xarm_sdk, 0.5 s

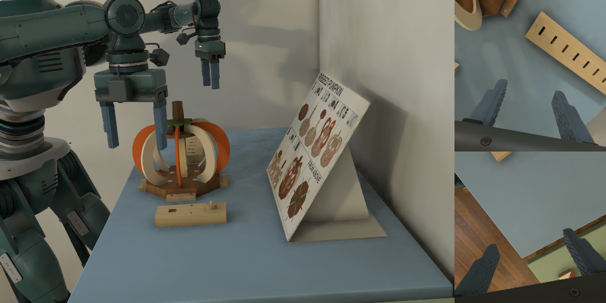R 473 -290 229, 0 0 -100, 100 4 0, 82. L 368 319 224, -1 0 -100, -68 73 0, 58. Base. Camera 911 -1013 455, -34 89 -29, 94 34 -6
right.set_servo_cartesian([472.9, -289.9, 229.2, -179.9, 0.0, 92.0])
right.set_gripper_position(632)
left.set_servo_cartesian([368.0, 319.2, 223.6, 179.8, -0.2, -137.2])
left.set_gripper_position(451)
base.move(0.0, 0.0, 0.0)

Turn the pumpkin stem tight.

finish()
